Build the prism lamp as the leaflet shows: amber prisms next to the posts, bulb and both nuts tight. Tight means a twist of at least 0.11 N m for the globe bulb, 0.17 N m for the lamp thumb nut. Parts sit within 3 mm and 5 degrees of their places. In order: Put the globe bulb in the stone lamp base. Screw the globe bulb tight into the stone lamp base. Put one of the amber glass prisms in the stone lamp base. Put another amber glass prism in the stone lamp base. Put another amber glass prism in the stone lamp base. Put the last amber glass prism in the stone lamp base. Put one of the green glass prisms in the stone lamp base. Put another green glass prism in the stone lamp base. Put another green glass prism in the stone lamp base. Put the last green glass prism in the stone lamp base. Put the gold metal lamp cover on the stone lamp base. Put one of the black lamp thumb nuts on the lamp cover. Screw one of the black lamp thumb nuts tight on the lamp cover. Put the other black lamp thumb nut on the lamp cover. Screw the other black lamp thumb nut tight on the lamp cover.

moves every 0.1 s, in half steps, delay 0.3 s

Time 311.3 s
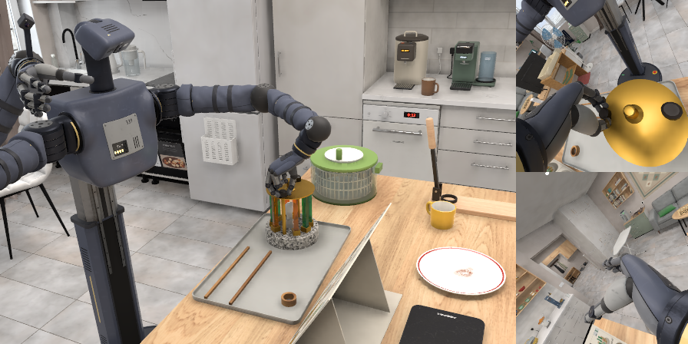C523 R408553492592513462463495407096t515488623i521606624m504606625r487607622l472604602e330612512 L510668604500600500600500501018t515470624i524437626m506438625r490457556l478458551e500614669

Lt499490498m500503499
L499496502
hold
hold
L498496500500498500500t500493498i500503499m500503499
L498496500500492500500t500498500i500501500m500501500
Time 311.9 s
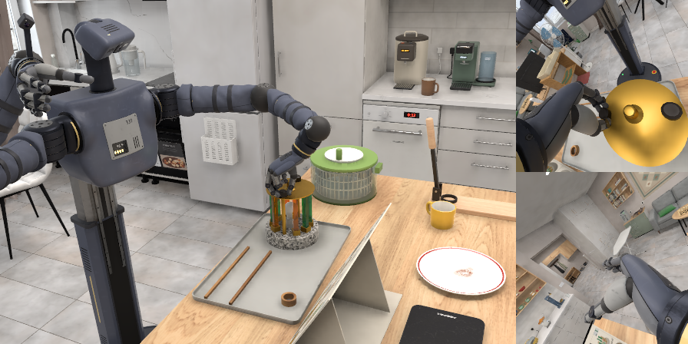C523 R408553491592513462463495407096t515488623i521606624m504606625r487607622l472604602e330612512 L510668604500600500600500501018t515470625i524437626m506438625r490457556l478458551e500613669

L498494500500474500500t500501500i500499500m500499500e501492527
L498490500500450500500t500502500i500498500m500498500
L500490502500422500500t500503500i500496500m500496500
L500494502498402500500t500504500i500495500m500496500e497492602
L500496502498392500500t501506500i500494500m500494500r500502504l501502502
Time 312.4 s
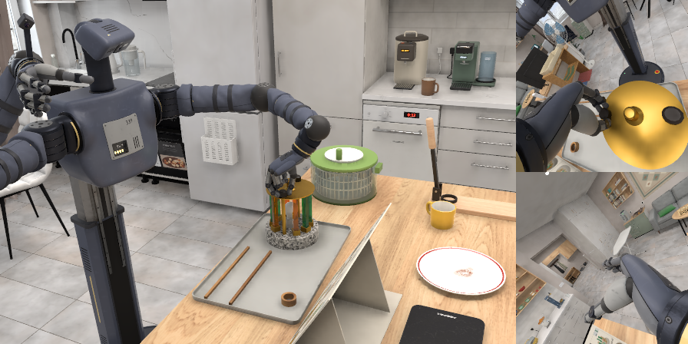C523 R408553491592513462463495407096t515488623i521606624m504606625r487607622l472604602e330613512 L510667604500600500600500509020t514472625i524437626m506437626r490457556l478458551e500613671

L499498502498392500500t501504499r500501504l501503503
L499500502498398500500t501502499r500502507l500502506e482484585
L500500500498406499500l500501503e481466565
L500500498500416498500r500500504l500500502
L498500499498424500500t500499500r500500502l501500502
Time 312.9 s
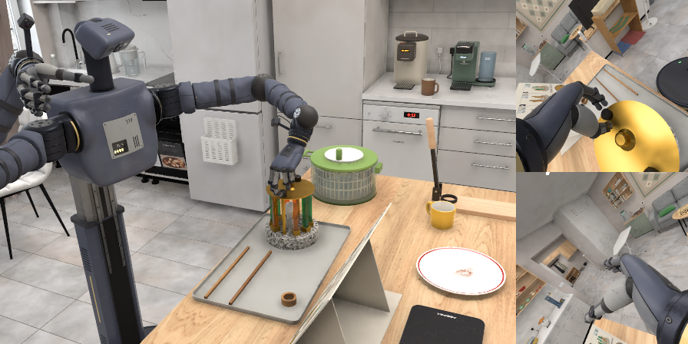C523 R408553492592513462463495407096t515488623i521606624m504606625r487607622l472604602e330612512 L510666604500600501557499582033t515478625i524430626m507430626r490459559l479460553e499611695

L498500500498428500500r500500502
L498500500500428500500
L500500500500426500500r500500502l500500502e501494496
L502500500500424500500
L502500500500418500500
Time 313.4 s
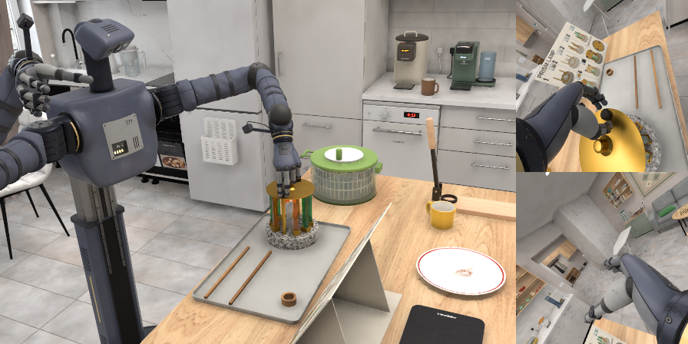C523 R408553491592513462463495407096t515488623i521606624m504606625r487607622l472604602e330613512 L510666604500600500485500599033t515477624i524429626m507429626r490459564l479461558e496603706

L501498498500410500500
L500500498500402500500e515482428
L500500498500394500500
L500500498502390500500
L500500498502390500500e506496391
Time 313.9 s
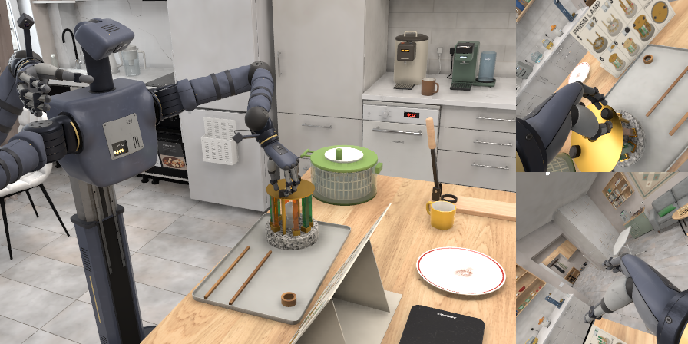C523 R408553492592513462463495407096t515488623i521606624m504606625r487607622l472604602e330612512 L510666604500600500423500563033t515477624i524429626m507429626r490459566l479461559e497602700

L500502500502390500500
L500502500502390501500e491494401
L498504500502398501500e484476413
L498506500502416501500e481472426
L498508500502440501500e486482452
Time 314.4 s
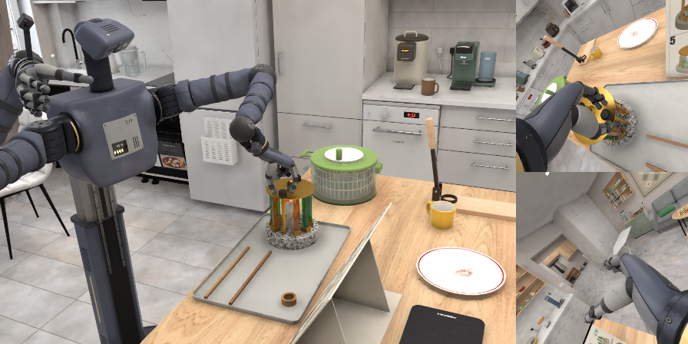C523 R408553491592513462462495407096t515488623i521606624m504606625r487607622l472604602e330612512 L510666604501600499405500470033t515477624i524429626m507429626r490459566l479461559e499600674

L500504500500470500500
L500500502500492500500
hold
hold
hold
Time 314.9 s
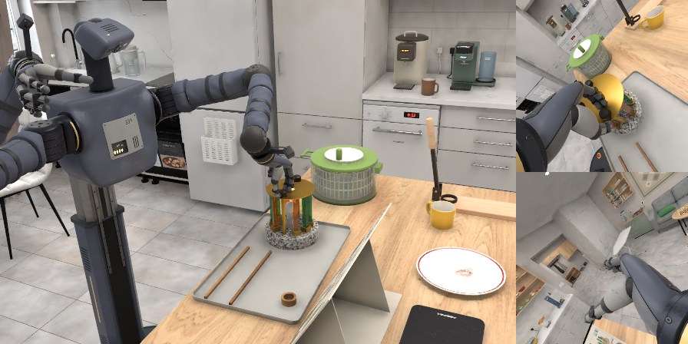C523 R408553491592513462463495407096t515488623i521606624m504606625r487607622l472604602e330612512 L510667604501600500442500418033t515477624i524429626m507429626r490459566l479461559e496596659

hold
L500502500
hold
hold
hold
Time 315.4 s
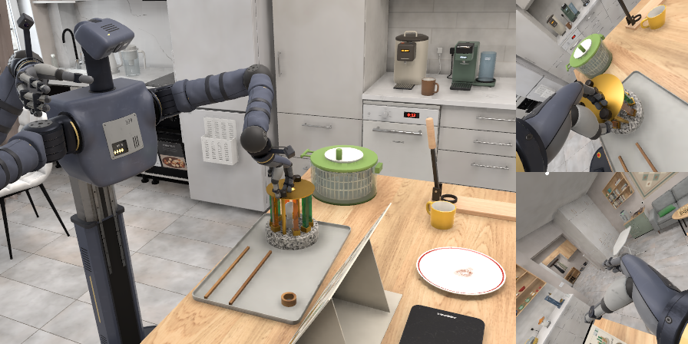C523 R408553491592513462463495407096t515488623i521606624m504606625r487607622l472604602e330612512 L510667604500600500442500418033t515477624i524429626m507430626r490459566l479461559e496596659

Lt500498500i499504500m500503500
Lt500495500i499506500m500506500
Li500506500
L500500500t500496500i500506499m500506499
Lt500496500i500506499m500506499
Lt500496500i500506500m500506500
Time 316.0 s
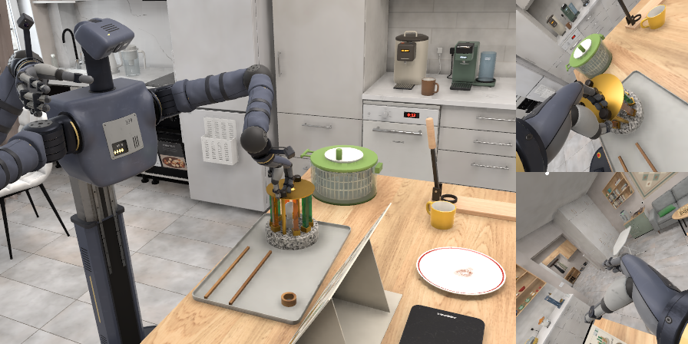C523 R408553491592513462463495407096t515488623i521606624m504606625r487607622l472604602e330612512 L510667604500600500442500418028t515475624i524432626m506432626r490459566l479461559e496596659

Lt500499500i500501500m500501500
Lt500494498i499502499m500502498r500500498l500500499
L500500498500502500500t501491497i499503498m499503497r500500497l501500497
L500500498500520500500
L500500500500544500500i499505499m500506499r500500497l501499497
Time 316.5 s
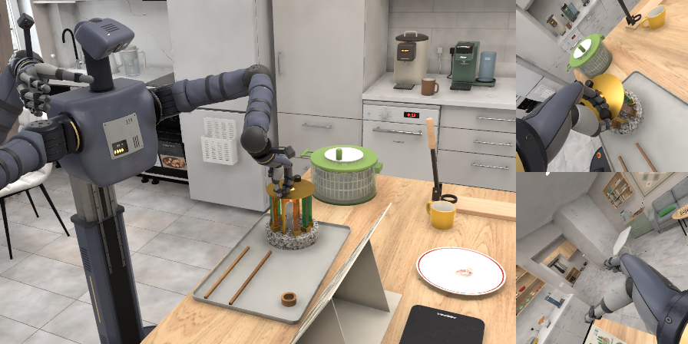C523 R408553492592513462463495407096t515488623i521606624m504606625r487607622l472604602e330612512 L510667604500600500442500418019t515472625i524437626m507437626r490459566l479461559e496596659

L502498500500572500500i499506499m500506499r500500497l501499497
L502498500500596500500t500493499e506480566
L500500500500606500500t500492498m500505498r500500497l500500498
L500500500500608500500e504490596
L500500500500610500500t500491498i500504499m500504498r500500497l500500498
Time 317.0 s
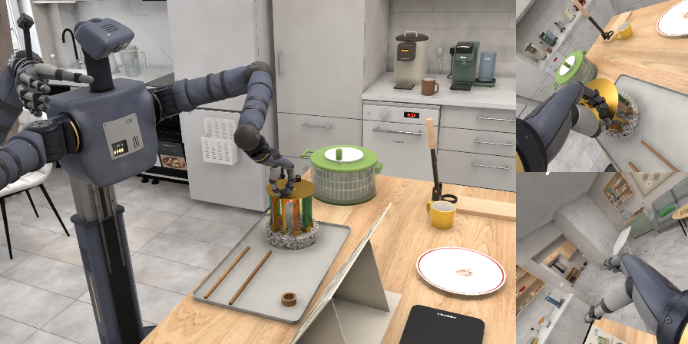C523 R408553492592513462463495407096t515488623i521606624m504606625r487607622l472604602e330612512 L510668604500600500415500447018t516471624i523438625m506438626r490459562l479460555e497595664

L498498500500610500500
L498498500500606500500e492514597
L500500500498602500500r499499498l500499499
L500500500498592500500
L500500500500578502500
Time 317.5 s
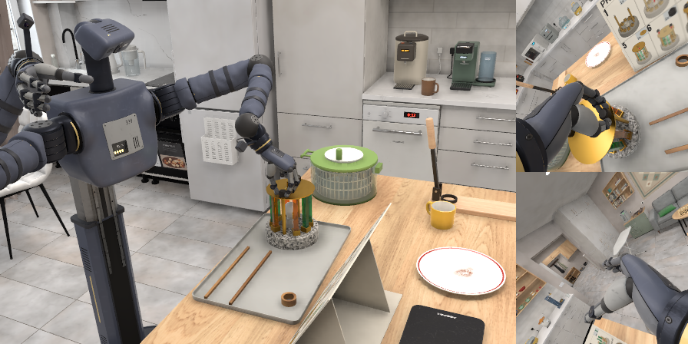C523 R408553492592513462463495407096t515488623i521606624m504606625r487607622l472604602e330612512 L510668604500600501415500552018t515471624i524438626m506438625r491459558l479460552e497594693

L500500500500568502500e495502520
L500500500500566500500r500499499l500499499
L500498500500564500500e504536509
L500498500500564500500e508554506
L502500500498566500500e510564498
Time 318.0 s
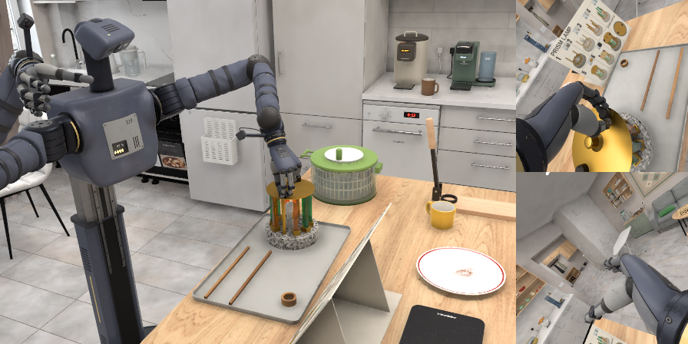C523 R408553492592513462463495407096t515488623i521606624m504606625r487607622l472604602e330612512 L510668604500600501465499594018t516471624i524438626m506438625r490459557l479459552e495596703

L500500500500576500500
L500500500500586500500
L500500500500596500500
L500500500500604500500
L500500500500608500500
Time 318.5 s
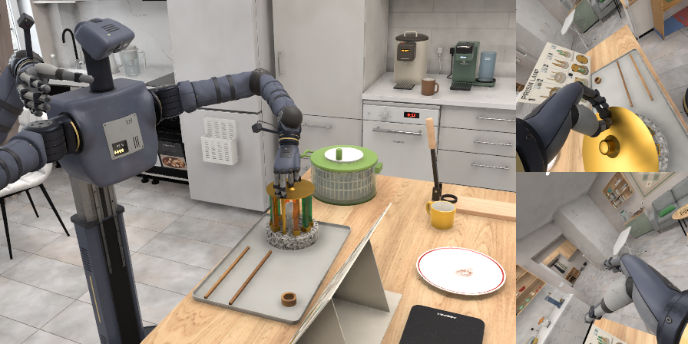C523 R408553492592513462463495407096t515488623i521606624m504606625r487607622l472604602e330612512 L510668604500600501528499596018t516471624i524437626m506438625r490458556l478458551e497608702

L500500500502610500500e507506391
L500498500502600500500
L500498500502582500500
L500498500502554500500
L500498500501524498500t498492498i499505498r500499500
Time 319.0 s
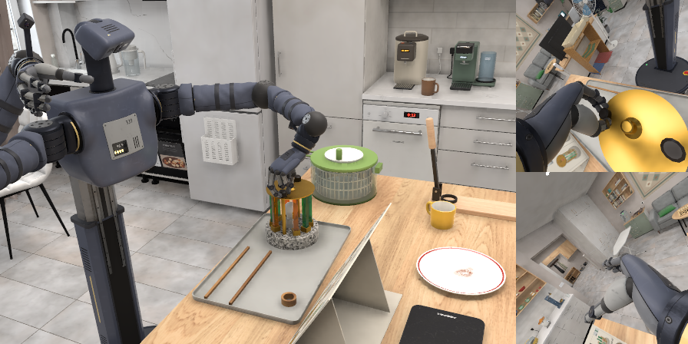C523 R408553492592513462463495407096t515488623i521606624m504606625r487607622l472604602e330612512 L510668604500600499595500533018t516471624i524437626m506438625r490458556l478458551e501614681

hold
Lt497493498m500503499
Lt498494499i499504499r500500501l500500501
L500498500502502500500
Lt499496499i500503499m500502499
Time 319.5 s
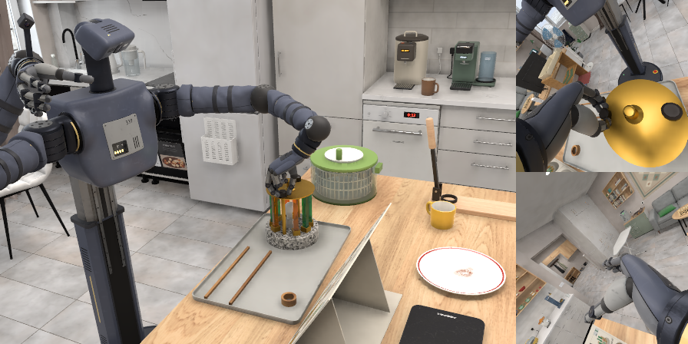C523 R408553492592513462463495407096t515488623i521606624m504606625r487607622l472604602e330613512 L510668604500600499600500501018t516471624i524437625m506438625r490457556l478458551e500615670

L500500500500498500500t500498500i500501500m500501500
L500498500500492500500t500501500i500499500m500499500r500500499l500500499e500490506
L500496500500472500500t500502500i500498500m500498500
L500492500500448500500t500503500i500497500m500497500
L500492502500422500500t500504500i500496500m500496500
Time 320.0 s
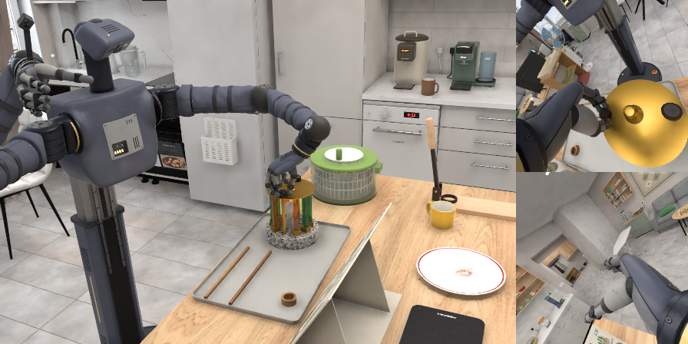C523 R408553491592513462463495407096t515488623i521606624m504606625r487607622l472604602e330613512 L510668604500600500600500502019t515472625i524437626m506437626r490457557l478458552e500614669

L501494504500402500500t500505500i500494500m500493500r500502503l500500503e498490598
L501496504500392500500t500503500r500502506l501501504
L499498502498392500500r500500505l501502506
L498500500498400499500r500500503l501501503e482482585
L500500498498408499500r500500502e483466562
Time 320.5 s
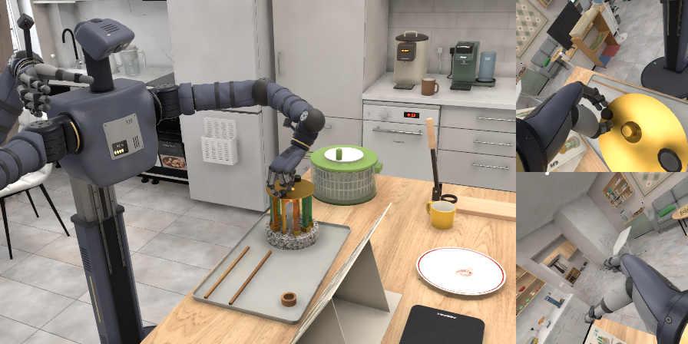C523 R408553491592513462463495407096t515488623i521606624m504606625r487607622l472604602e330612512 L510666604500600501579499562031t515477625i524431626m506431626r490459558l478458552e501613684

L500498498498416500500r500500502l500500502
L498498500498424500500r500500502
L498500500500428500500r500500502
L498500500500428500500r500500502l500500501
L500500500500426500500e501498496
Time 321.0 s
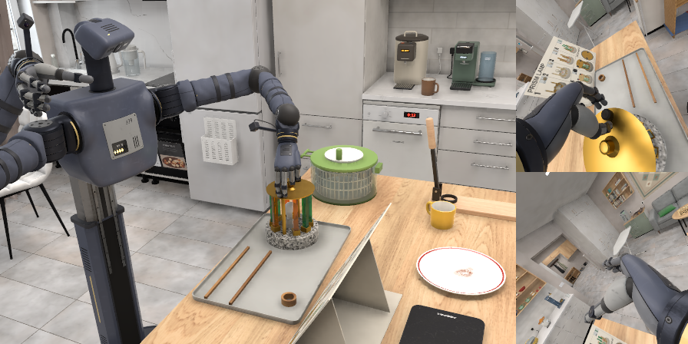C523 R408553491592513462463495407096t515488623i521606624m504606625r487607622l472604602e330612512 L510666604500600500505500600033t515478625i524429625m506429626r490459563l478460557e497606703

L500500498500424500500r500501501
L501500498500418500500r500501501l501501501
L502498500500410498500
L502500500500400498500e515486430
L500500498500394500500
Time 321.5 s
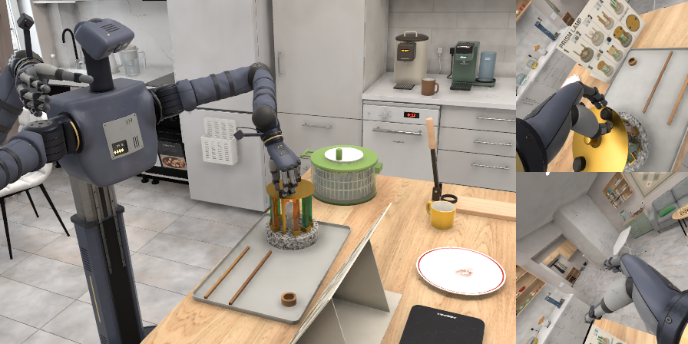C523 R408553492592513462463495407096t515488623i521606624m504606625r487607622l472604602e330612512 L510666604500600501441499581034t515478625i524429625m506429626r490459566l478460558e496604704

L501500498502392500500
L500502500502390501500e505496389
L500502500502390501500
L498502500502390501500e491486397
L496504501502398501500e480462406
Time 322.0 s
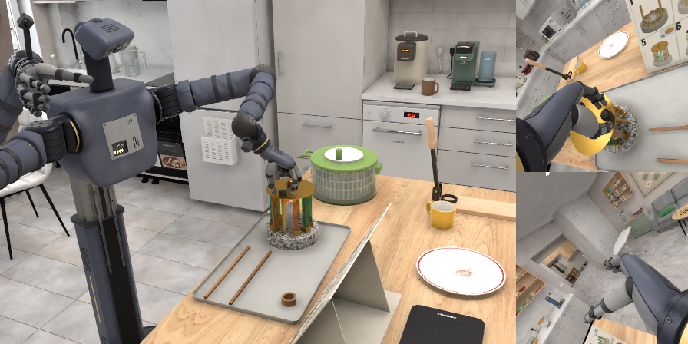C523 R408553492592513462462495407096t515488623i521606624m504606625r487607622l472604602e330612512 L510666604500600499400500501034t515478625i524429625m506429626r490460566l479461559e500602685

L498506500502416500500e478462423
L500506500502440500500e483474449
L500504502502470501500
hold
hold
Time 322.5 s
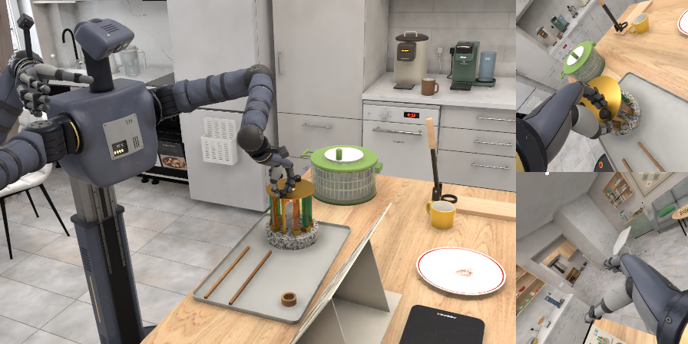C523 R408553491592513462463495407096t515488623i521606624m504606625r487607622l472604602e330613512 L510667604501600500436500423033t515478625i524429625m506429626r490460566l479461559e497596662

L500500500500500500500
Lt500493500i500505500m500506500
hold
Li500506500
Lt500494500i500506500m500506500
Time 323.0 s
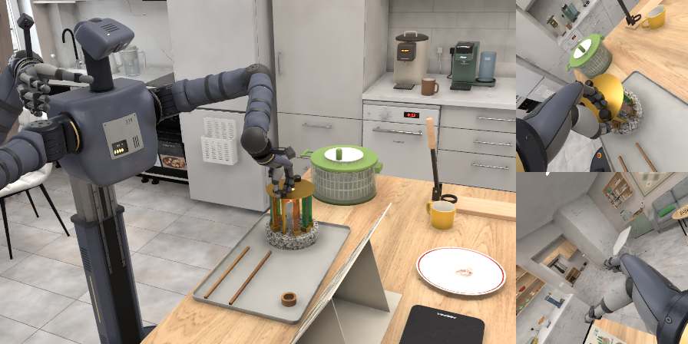C523 R408553492592513462463495407096t515488623i521606624m504606625r487607622l472604602e330612512 L510667604500600501442501418031t515476625i524430626m506430626r490460566l479461559e496595658

Lt500499500i500506500m500506500
Li500506500m500501500
Lt500495498i499502499m500503498
Lt500489498i499502499m500504498r500500498l500500499
Lt501487497i499503499m500506498r500500497l500500497
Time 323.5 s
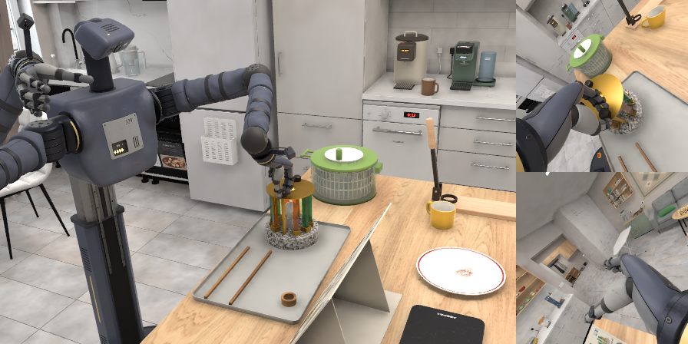C523 R408553492592513462463495407096t515488623i521606624m504606625r487607622l472604602e330612512 L510667604500600501442501418019t515472625i524438626m506437627r490460566l479461559e496595658

Li499504499l501500497
L499500502500510500500r500500497
L500500502498532500500t500490497i499505498m499507497r500500497l501499498
L500500502500558500500l500500498e503482536
L500498502500584500500r500500497l500500498
L500498502500602500500m500505498r500500497l500500498
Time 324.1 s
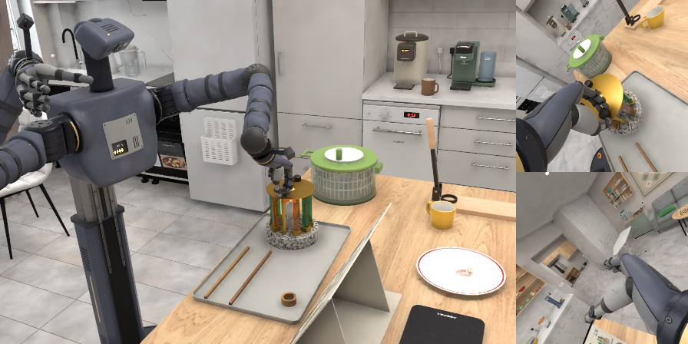C523 R408553491592513462463495407096t515488623i521606624m504606625r487607622l472604602e330612512 L510668604500600500440500420018t516470625i524437626m507436626r490460563l479461556e496595659

L500498502500608500500e507488591
L500498502500610500500r500499498l500499498
L500498500498610500500e499506603
L500498500498608500500
L500498502498604499500t499489497r499499499l500499499e489514596
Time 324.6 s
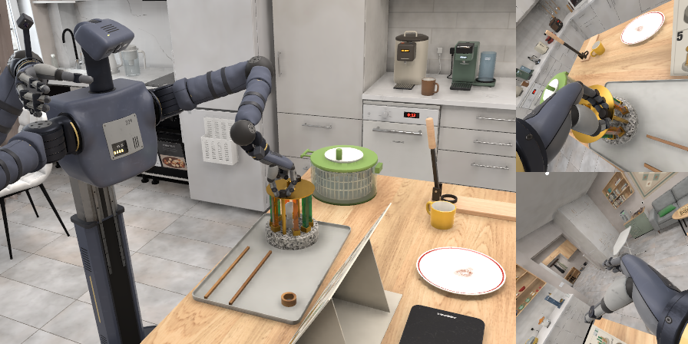C523 R408553491592513462463495407096t515488623i521606624m504606625r487607622l472604602e330612512 L510668604500600501400500495018t516470625i524438625m506437626r491460559l479460553e497591680

L500498502498598499500
L500498500500586500500
L502498500500572502500r500499499l500499499
L502498500499566502500
L502498500498566500500
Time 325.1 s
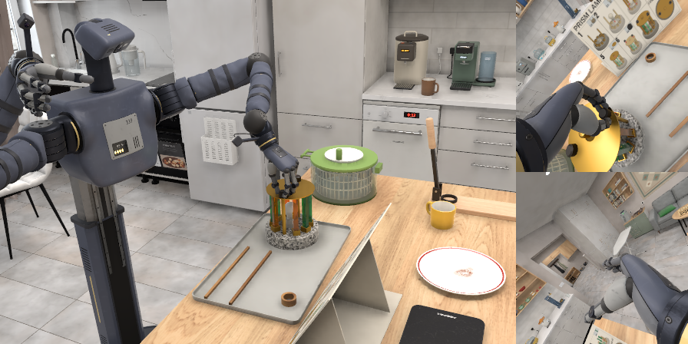C523 R408553492592513462463495407096t515488623i521606624m504606625r487607622l472604602e330613512 L509668604500600501432500573018t516470625i524437625m506437626r490459557l478459552e496594699

L502498500498564499500r500499499e506546509
L502498500498564499500
L502498500498570500500e512558489
L501498498500582500500e515566471
L502498500500590500500
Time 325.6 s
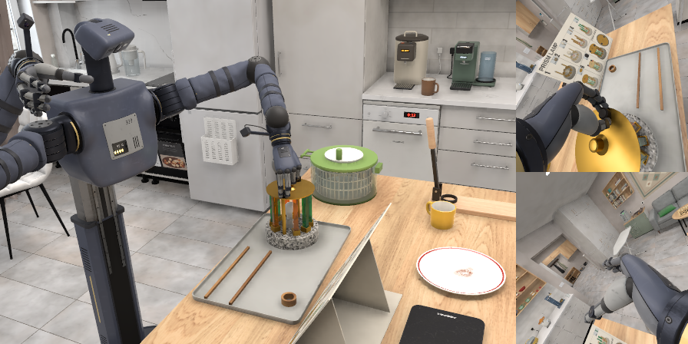C523 R408553492592513462463495407096t515488623i521606624m504606625r487607622l472604602e330612512 L509668604500600501488499599018t515470625i524438625m506437626r490458556l478458551e496600704

L502498500500600500500
L500498498500606500500
L500498498502610500500e512508394
L500498498502608500500
Re498502500 L500498498502592501500t498490497e498490403
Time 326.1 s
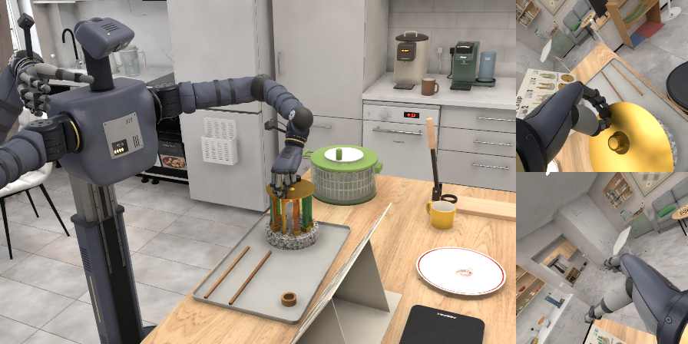C523 R408553492592513462463495407096t515488623i521606624m504606625r487607622l472604602e329612512 L510668604501600500560500580018t516470625i524437625m506437626r490457556l478458551e499613695

L498498499502568501500
L498498500502538500500
L498498500
L498498500502504500500
Lt498493498i500504499m500503499r500500501l500501501
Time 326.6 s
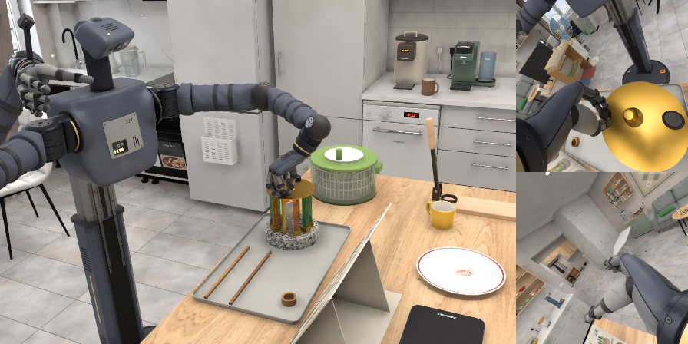C523 R408553491592513462463495407096t515488623i521606624m504606625r487607622l472604602e329612512 L510668604500600499600501504018t516470625i524437625m506437626r490457556l478458551e500613670

hold
Lr500500502l501501502
hold
L500496500
hold
